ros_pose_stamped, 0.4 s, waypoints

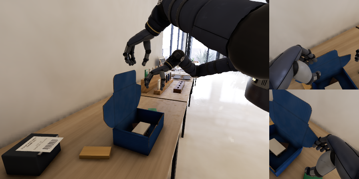R 554 -102 1040, 8 30 -95, 99 12 12, 63, tips 15 8 124, 21 86 126, 4 86 126, -12 86 122, -28 89 109. L 597 88 1190, 7 -27 -96, -98 15 -11, 30, tips 15 -26 124, 21 -70 126, 4 -71 125, -12 -73 122, -27 -75 109. Base. Camera 456 640 1228, 27 -93 -26, -96 -28 0
right_pose: {position: {x: 0.5539, y: -0.1023, z: 1.0398}, orientation: {x: -0.649, y: -0.744, z: -0.139, w: 0.071}}
right_gripper: {position: 0.0631}
right_thumb: {thumb_x: 0.0151, thumb_y: 0.0077, thumb_z: 0.1245}
right_index: {index_x: 0.0213, index_y: 0.0858, index_z: 0.1257}
right_middle: {middle_x: 0.0037, middle_y: 0.0858, middle_z: 0.1257}
right_ring: {ring_x: -0.0122, ring_y: 0.0859, ring_z: 0.1219}
right_little: {little_x: -0.0277, little_y: 0.0886, little_z: 0.1092}
left_pose: {position: {x: 0.5972, y: 0.0882, z: 1.1902}, orientation: {x: 0.639, y: -0.756, z: 0.126, w: 0.059}}
left_gripper: {position: 0.0296}
left_thumb: {thumb_x: 0.0151, thumb_y: -0.0258, thumb_z: 0.1238}
left_index: {index_x: 0.0209, index_y: -0.0695, index_z: 0.1256}
left_middle: {middle_x: 0.0042, middle_y: -0.0712, middle_z: 0.1253}
left_ring: {ring_x: -0.0124, ring_y: -0.0727, ring_z: 0.1216}
left_little: {little_x: -0.0273, little_y: -0.0748, little_z: 0.1090}
base: {forward: 0.0000, left: 0.0000, turn_left: 0.000}

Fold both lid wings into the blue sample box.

right_pose: {position: {x: 0.6106, y: -0.1361, z: 1.0583}, orientation: {x: -0.591, y: -0.775, z: -0.200, w: 0.105}}
right_gripper: {position: 0.0633}
right_thumb: {thumb_x: 0.0151, thumb_y: 0.0073, thumb_z: 0.1245}
right_index: {index_x: 0.0213, index_y: 0.0864, index_z: 0.1257}
right_middle: {middle_x: 0.0037, middle_y: 0.0859, middle_z: 0.1257}
right_ring: {ring_x: -0.0121, ring_y: 0.0861, ring_z: 0.1219}
right_little: {little_x: -0.0276, little_y: 0.0886, little_z: 0.1092}
left_pose: {position: {x: 0.6469, y: 0.0311, z: 1.1714}, orientation: {x: 0.628, y: -0.755, z: 0.175, w: 0.075}}
left_gripper: {position: 0.0359}
left_thumb: {thumb_x: 0.0148, thumb_y: -0.0213, thumb_z: 0.1243}
left_index: {index_x: 0.0209, index_y: -0.0721, index_z: 0.1256}
left_middle: {middle_x: 0.0041, middle_y: -0.0725, middle_z: 0.1256}
left_little: {little_x: -0.0272, little_y: -0.0747, little_z: 0.1090}
base: {forward: 0.0000, left: 0.0000, turn_left: 0.001}
